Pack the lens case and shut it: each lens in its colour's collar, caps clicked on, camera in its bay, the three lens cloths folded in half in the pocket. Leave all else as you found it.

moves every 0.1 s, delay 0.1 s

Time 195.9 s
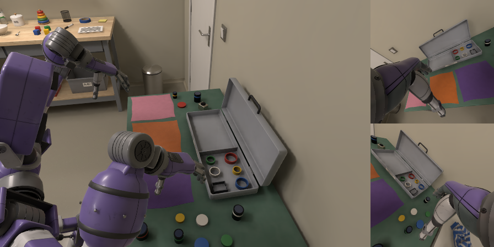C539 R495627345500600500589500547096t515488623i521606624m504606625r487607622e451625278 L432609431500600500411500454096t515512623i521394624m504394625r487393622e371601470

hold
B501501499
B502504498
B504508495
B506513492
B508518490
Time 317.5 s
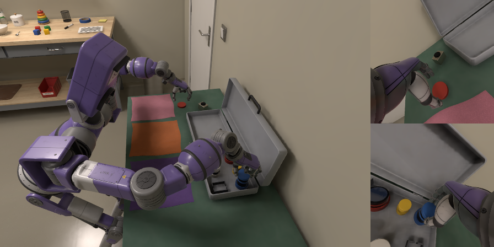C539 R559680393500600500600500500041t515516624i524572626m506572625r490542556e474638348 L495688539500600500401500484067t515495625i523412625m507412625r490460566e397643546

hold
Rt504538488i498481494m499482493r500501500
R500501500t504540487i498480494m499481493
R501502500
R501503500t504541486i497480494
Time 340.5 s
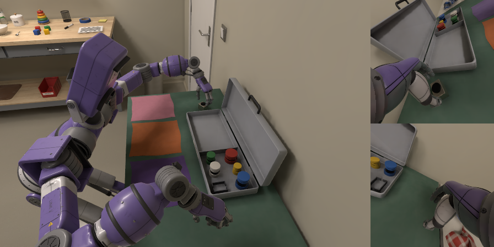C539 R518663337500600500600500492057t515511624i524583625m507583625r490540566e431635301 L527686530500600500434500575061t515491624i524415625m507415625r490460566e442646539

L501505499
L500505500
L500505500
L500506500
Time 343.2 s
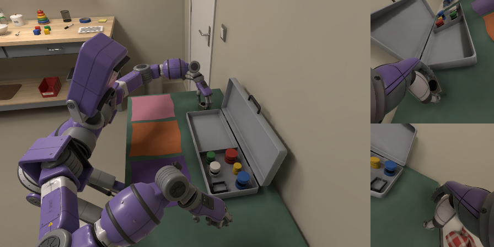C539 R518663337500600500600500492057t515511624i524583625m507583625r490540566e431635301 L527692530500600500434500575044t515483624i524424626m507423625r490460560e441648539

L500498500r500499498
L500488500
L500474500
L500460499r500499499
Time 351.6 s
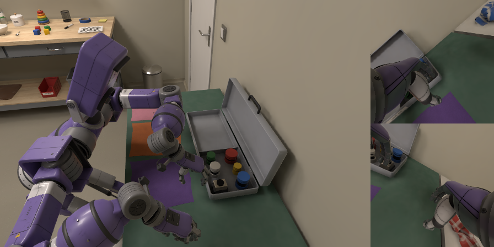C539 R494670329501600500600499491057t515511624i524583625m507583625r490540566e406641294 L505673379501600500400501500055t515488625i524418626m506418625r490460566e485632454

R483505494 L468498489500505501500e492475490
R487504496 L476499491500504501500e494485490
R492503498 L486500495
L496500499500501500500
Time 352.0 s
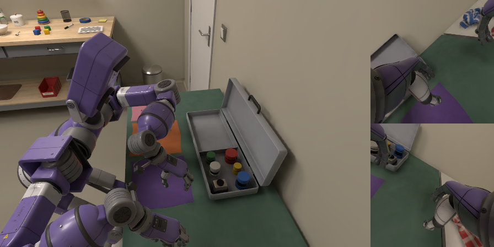C539 R486673327501600500600499492057t515511624i524583625m507583625r490540566e397642294 L491673374500600500400500508055t515488625i524418626m506418625r490460566e482623450

hold
hold
B499500501
B494504508
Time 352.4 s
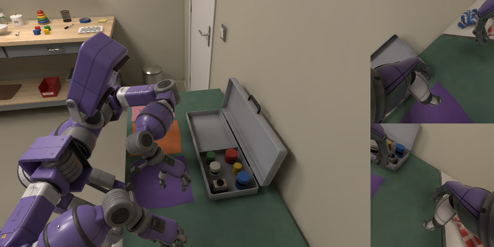C539 R486673327500600500600500492057t515511624i524583625m507583625r490540566e396642294 L490673374500600500400500509055t515488625i524418626m506418625r490460566e482623450

B484512520
B472520535
R498497503 B463526546
B457529554
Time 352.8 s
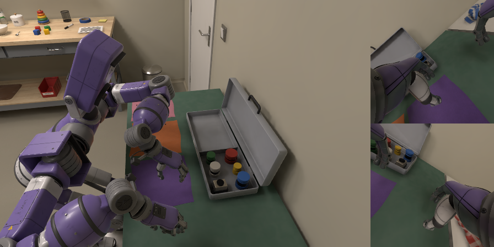C539 R485673340500600500600500498057t515511624i524583625m507583625r490540566e397642300 L486673387500600500400500502055t515488625i524418626m506418625r490460566e475623460

B455530556
B458528552
B466524543
B476517530
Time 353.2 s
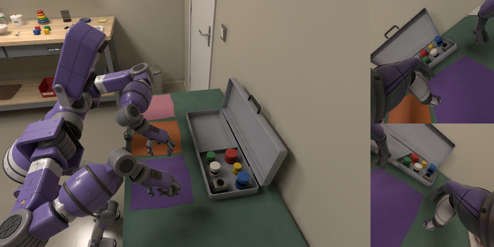C539 R479673370500600500599500514057t515511624i524583625m507583625r490540566e399642317 L472672417500600499401500487055t515488625i524418626m506418625r490460566e451623487

B488509516
hold
hold
hold
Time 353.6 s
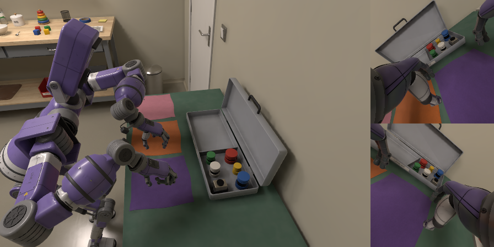C539 R477673377500600500598500518057t515511624i524583625m507583625r490540566e399642323 L469673424500600500401500483055t515488625i524418626m506418625r490460566e442623496

hold
hold
hold
hold
R500509500t500504500i500496500m500496500 L500509500t500496500i500503500m500504500
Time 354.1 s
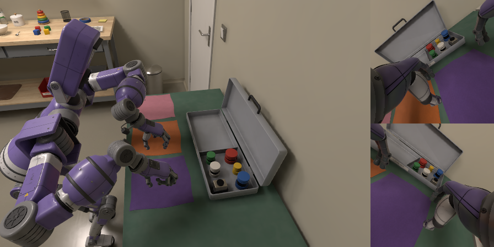C539 R477673377500600500598500518057t515511624i524583625m507583625r490540566e399642323 L469673424500600500401500483055t515488625i524418626m506418625r490460566e442623496

R500519500t500505500i500495500m500495500 L500519500t500495500i500504500m500505500
R500529499t500505500i500495500m500495500 L501530500t500499500i500501500m500501500
R501534499i500498500m500498500 L501535499t500493499i500504499m500503499r500500499
R501537499t501512499i499494500m500494499r500500498 L501538499t500499500i500502500m500501500r499500500
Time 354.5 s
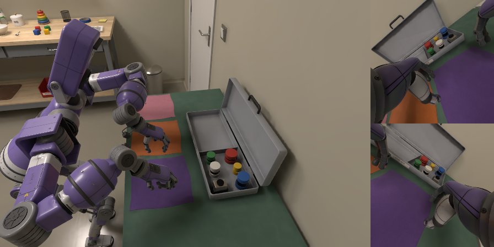C539 R477681377500600500598500518047t515515624i524578625m507578625r490540566e397643323 L469681424500600500401500483049t515485625i524421626m506422625r490460566e443629495

R500537499500501500500t500501500i500498500m500499500r500500501 L501538500t500495500i500503500m500503500r500500499e504530499
R500530499i500501500r500500501 L501531500t500501500i500501500m501500500r500500501e503529500
R500520500 L500520500i500500499m500499500e502524500
R500511500 L500510500i500499500m500499500e501514500
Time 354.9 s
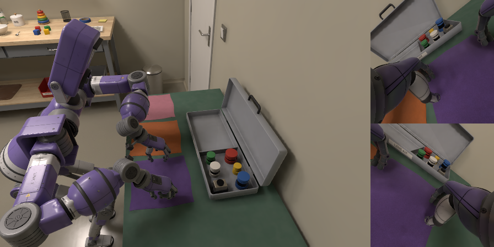C539 R477694377500600500599500517042t515519624i524575626m507576625r490540566e397644323 L469694424500600500401500483042t515481624i524424625m506424625r490460565e444638495

L500504500
hold
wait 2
R500501500 L500501500
R500503500 L500502500
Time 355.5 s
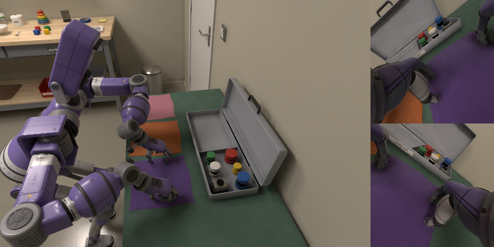C539 R477697377500600500599500517045t515517624i524577626m507577625r490540566e397644323 L469697424500600500401500483045t515483624i524423625m506423625r490460566e444642495

R500504500 L500503500
R500504500 L500504500
R500504500 L500504500
hold
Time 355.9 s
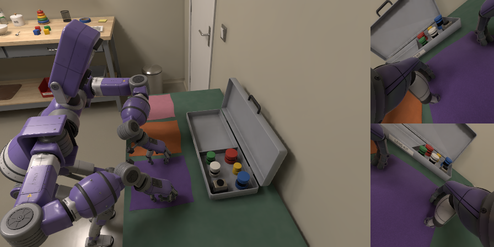C539 R477698377500600500599500517045t515517624i524577625m507576625r490540566e397644323 L469697424500600500401500483044t515483624i524423625m506423625r490460566e444642495

L500504500
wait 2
Rt500505500i500495500m500495500 Lt500495500i500505500m500504500
hold
Ri500495500m500495500 L500503500i500505500m500504500
Rt500501500i500494500m500495500 Lt500495500i500506500m500505500
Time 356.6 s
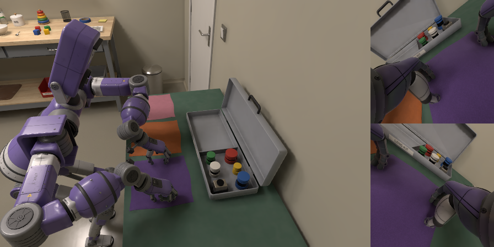C539 R478697377500600500599500517042t515517625i524575626m507574625r490540566e397644323 L470697424501600499401501483043t515482624i524424626m506425625r490460566e444642495

R500503500m500495500 Lt500495500i500501500m500504500
Ri500493500m500495500 Lt500495500m500504500
Ri500498499m500495500 Lt500495500m500505500
Rm500495500 Lt500494500
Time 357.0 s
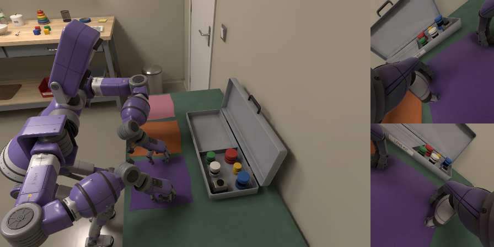C539 R478697377501600500599499517039t515516625i524573626m506568625r490540566e397644323 L470697424501600499401501483037t515480625i524424626m506430625r490460566e444642495

Rm500495500 Lm500505500
Rm500495500 L500503500t500493499m500505500
R499504499t501502500m500499500 Lt500498499m500505500
Rt501517497i499493499m499493497r500500498 Lm500505500
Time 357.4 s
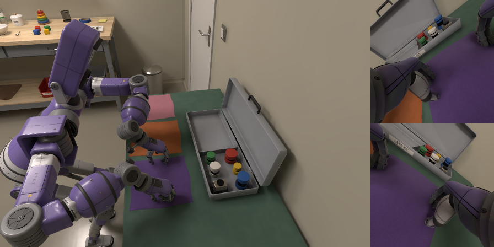C539 R478697377501600500599499517036t514517625i524571625m507564626r490540566e397644323 L469697424500600499401500483033t515478625i524423626m506436625r490460566e444642495

Rt503532492i498486497m499486494r500500497 Lm500505500
Rt504542485i498482495m499481491r500500497 Lm500505500
R502502500t504533486i499485495m499485493r500500497 Lm500503500
R500501500t502518492i499488497m499488496r500500497 Lt501486497i499508499m500507497r500500498
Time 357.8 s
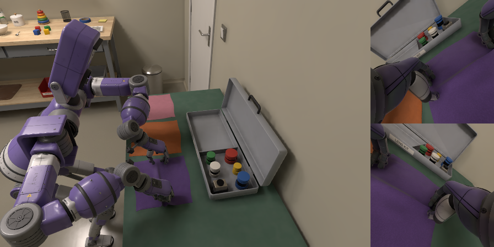C539 R477698377500600500599500517000t517543619i522559622m506552621r490540563e397644323 L470697424501600500401501483029t515477624i524424626m506441626r490460566e444642495

R500502500i499489496r500500497 L499504500t502472491i498515497m499513493r500500497
Rt501514493i498486495m501493498r500500497 Lt504464484i498521494m499518490r500500497
Rt501515492i498485494m500495498r500501497 L499503500t503474488i498519495r500500497
R500503500t501516492i497484494m500495499r500501497 Lt501482492m501511495r500500497
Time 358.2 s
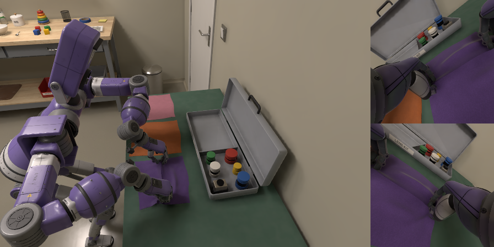C539 R477698377501600500599499517000t518549617i523558623m505541618r490540560e397644323 L470698424501600500401501483000t518455618i523437623m504450621r490460564e444642495

Ri497483494m500496499 L500502500i499511497r500500497
Rt502517492i497482494m500495499r500501499 Lt501486493i499513496m501508497r500500497
Rt502517491i498481493m499495498r500501499 Lt501485492i499514495m501508497r500499497
R500504499t502518490i498481492m499494497r500501499 Lt501484491i498515495m500509496r500499497
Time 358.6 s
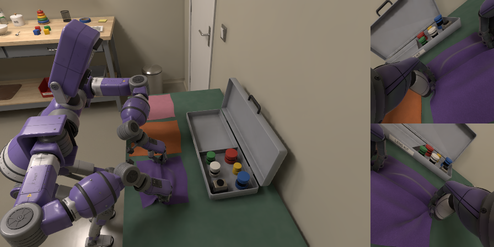C539 R477698377501600500599499517000t517551618i522557625m505538618r490542557e397644323 L469698424500600499401500483000t519449617i523438624m504457619r490460560e444643495

Rt502519490i496480492m499494497r500501499 Lt500483491i498516495m499510495
Ri494485494m499494497 Lm499510495r500499498
Rm499493496 Lt501482490i498516494m499510494
Rt502516490 Lt500480490i498517494m499511494r500498499
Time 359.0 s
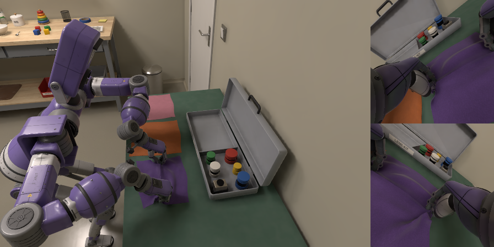C539 R478698377501600500599499517000t517556617i526548623m505537619r490543556e397644323 L469698424501600499401500483000t519450618i523439624m505459621r490459557e444642495

Lt500480489
Li497518493
R499504499 Lt501481489i496519493m499504497
L500503499
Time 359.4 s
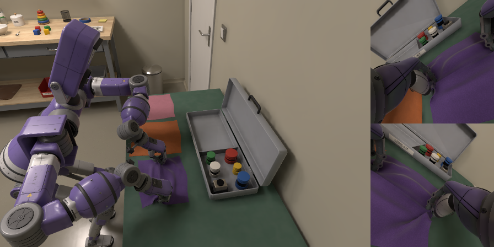C539 R478698377501600500599499517000t517557616i526548623m505537619r490543556e397644323 L469698424501600499401501483000t519447618i524439625m505467617r490457556e444642495

Rt502515491i493489495
R501501500500500500500 L501500500500500500500t502481489
Li498520492
Rt502516490
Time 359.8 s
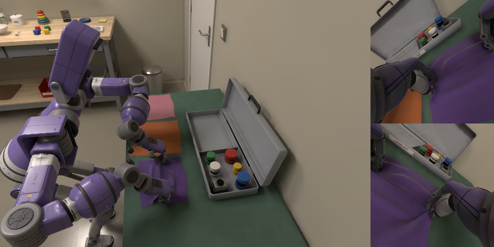C539 R478698377501600501599499517000t517557617i526547623m505536619r490543556e397644323 L469697424501600499401501483000t518445618i524440625m504468616r490457556e444642495

hold
hold
R500500499 Li495514494m500502499
R500498499 L500498499
R500494499 L500494499
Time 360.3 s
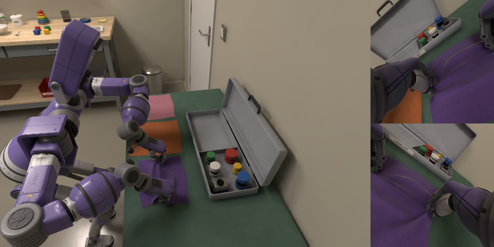C539 R478698377501600500599499517000t517557617i526547623m505537619r490543556e397644323 L470697424501600499401501483000t517441616i526445624m504467616r490457556e444642495

R500490500 L500491500
R499488500 L500489501t503486491
R499487500 L500488501
R500487500500500501500 L500488500501500501500
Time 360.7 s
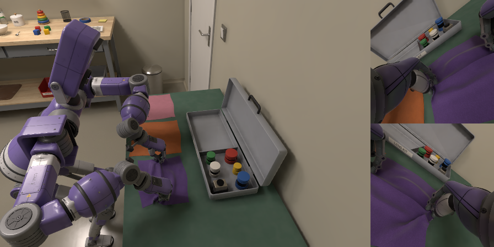C539 R478695377501600500599499517000t517557617i526547623m505537619r490543556e396644323 L470694424501600499401501483000t517441616i525445624m504467617r490457556e444641495

R500487500 L500488500
R500488500 L500489499
R500490500499500500500t502513492i494490495m500499497r500501499 L500490500t502489493i496512495m500497500r500500499
R500493500t501506497i495494498m500503500r500501498 L500493500t501496497i497508497m500493502r500499498
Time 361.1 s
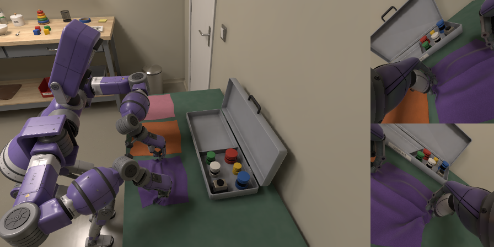C539 R478689377500600500599500517000t517557617i526547623m505537619r490543555e397643323 L469689424500600500401500483000t517441616i525445624m504467617r490457556e444638495

Rt500498502i497497500m500506502 Lt499503501i498504499m500490504
Rt500490504i498500500m500509504r499501498 Lt499511504i499500501m499487507r500499498
Rt500485506i500501501m500510505r499501499 Lt499517506i500497502m499488506r500499499
Rt500486505r500499502 Lr500501502
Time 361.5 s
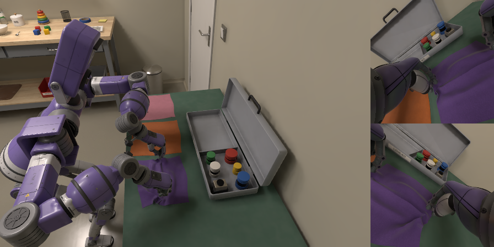C539 R478688377500600500599500517000t516556618i525550625m505540619r490544554e397643323 L469687424500600500401500483000t515443617i525444625m505459619r490456554e444638495

Rt499486505m500509505r500498504 Lr500502504
Rt499487504i500499500r500498505 Lt497512503i500504500m501494503r500504512
Rt499487504r500499504 Lt497505502i499507500m500496502r500502507
Ri500500499m499509505 Lt497511503i500499501m500495502r500501506
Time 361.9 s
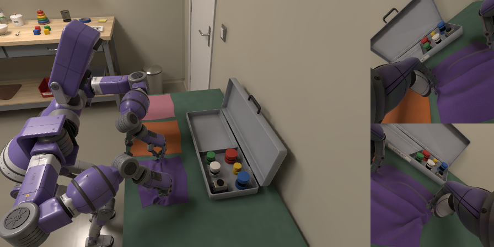C539 R478688377500600500599500517000t516554618i526551626m505541619r490542557e397643323 L469688424500600500401500483000t516456621i525442626m505452623r490459559e444638495

Rt498487504i500501500 Lt498520504i501481503m500482505r500501517
Rt498487503i501502500r500500501 Lt499539502i500461500m500462504r498490542
Rt498488503m499510506 Lt501543499i499460498m499454500r497453554
Lt501532497i496470495m499468498r496436538
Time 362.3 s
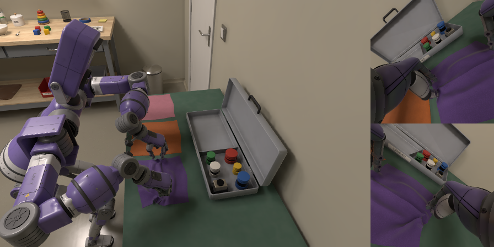C539 R478688377500600500599500517000t515552618i526550626m505540618r490542560e397643323 L469688424500600500401500483037t513480626i526426630m505430629r490461585e444638495

Rt497488504 Lr500454514
Ri502504501m498511507 Lt501506499i498489497m500492498r501480499
Rt497488503 Lr501490498
Rt496488503 Lm500496499
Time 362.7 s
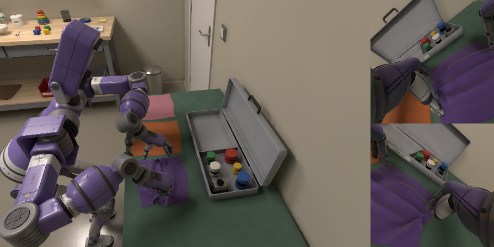C539 R478688377500600500599500517000t515551617i526549625m505539618r490542560e397643323 L469688424500600500401500483096t514512623i522399626m504397626r488401623e444638495

Rt497490502i502503501m497510506 Li500498499
Rt496483505i504513503m497513507r500499501
Rt495471506i504530504m496525510r500496514
Rt493454506i501540501m497542509r499504540
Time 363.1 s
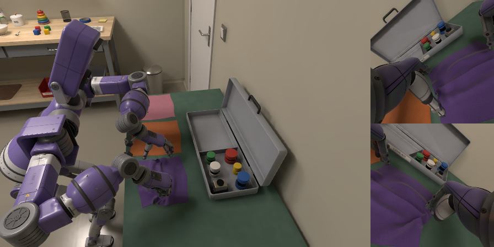C539 R478688377500600500599500517000t516547617i528554627m504543621r490541560e397643323 L469688424500600500401500483096t515512623i521397625m504394625r488394622e444638495

Rt499454500i496540496m499551502r498538558
Rt502467498i495526495m501541497r495565544
Rt503485498i496515496r496556518
Rt500494499i497509497r501531500
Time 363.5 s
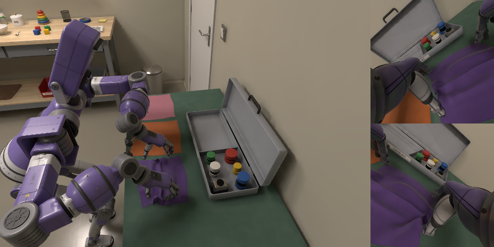C539 R478688377500600500599500517090t512493622i526597627m501599628r486575622e397643323 L469688424500600500401500483096t515512623i521398626m504394625r488394622e444638495

Rt501498500i497506498m501502499r502511498
hold
Rt502505502i499499500m501498500r501500499 Lt500494502i500499500m500502500r500501500
Rt501515502i499492502m501493500r500493499 Lt500488502i500505500m500507500r500507500
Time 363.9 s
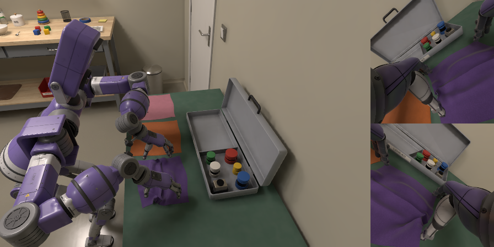C539 R478688377500600500599500517096t513488622i522605624m502607625r487606622e397643323 L469688424500600500401500483096t515512623i521398626m504394625r488394622e444638495

R499501501t501518501i499488501m501488500r500489500 L500502500t500485501i500509500m500512500r500511500
R499503501t501515501i499488500m501488500r500488500 L499503499t500489500i500510500m500512500r500511500
R498504502t501512500i499491499m501488500r500488500 L499504499t500492499i500510499m500512500r500511500
R498505502t500511500i500490499m500488500r500488500 L499504499t500490500i500510500m500512500r500511500
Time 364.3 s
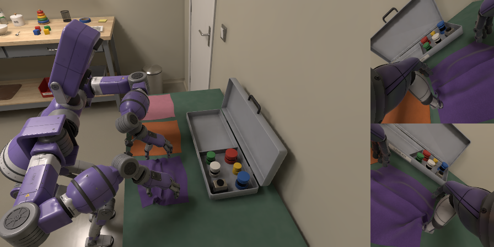C539 R477688377500600500599500517073t515506624i521592626m504595625r487595622e397643323 L469688424500600500401500483075t515497625i521407626m504405625r488404622e444638495

R498505502t500510500i500488500m500488500r500488500 L499504499t500487500i500511500m500512500r500511500
R499505502t500509500i500487500m500488500r500488500 L498504499t500488500i500512500m500512500r500512500
R499504502t500502500i500490500m500489500r500490500 L498504499t500499500i500504500m500505500r500507500
R498504502t500501500i500495500m500495500r500495500 L499505500t501489498i500507499m500504499r500507500
